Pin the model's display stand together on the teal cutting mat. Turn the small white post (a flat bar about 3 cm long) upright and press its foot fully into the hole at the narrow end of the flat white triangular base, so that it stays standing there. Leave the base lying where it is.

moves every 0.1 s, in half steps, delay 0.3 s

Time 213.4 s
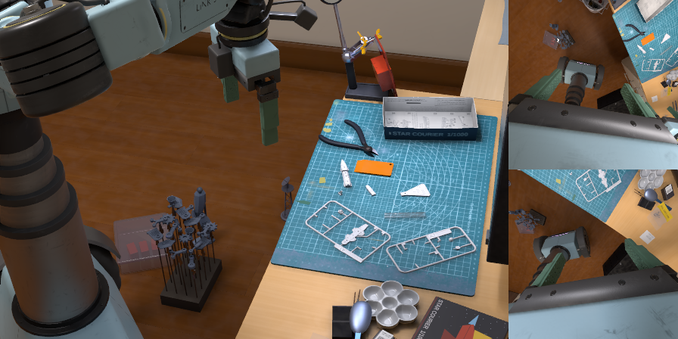C538 R485664493499600501544501410110e442601433 L481628582500600500544500410110e422587626

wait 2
R500502498500502500500
R501502494502504500500
R501504492502506500500e495516490
R503506490502510500500e497524488
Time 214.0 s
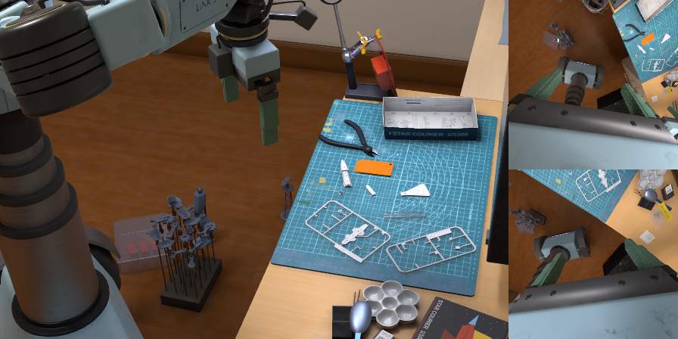C538 R485664493499600501543501410110e442601433 L481628582500600500544500410110e422587626

R503510488504512502500e495526486
R503512486504514502500e494530484
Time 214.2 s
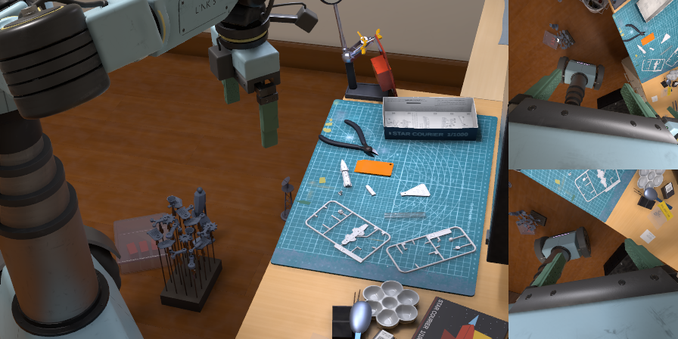C538 R485665492499600502541502409110e441602432 L481628582500600500544500410110e422587626

R501514488504514502500e496536484
R503516490504514504500e499538486
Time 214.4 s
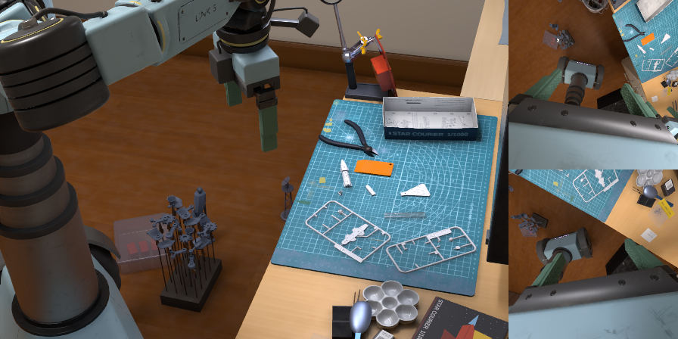C538 R486666491499600503537503407110e441605431 L481628582500600500544500410110e422587626

R503520492506516503500e501542490
R504522496506516503500e505548491
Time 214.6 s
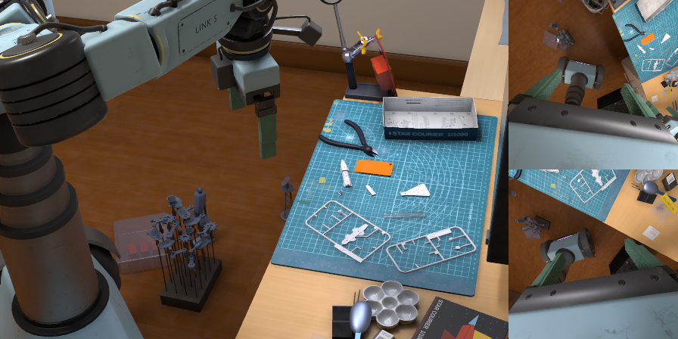C538 R486667490499600505532505405110e440609429 L481628582500600500544500410110e422587626

R504522502504514504500e511552493
R505524508503512506500e518552496
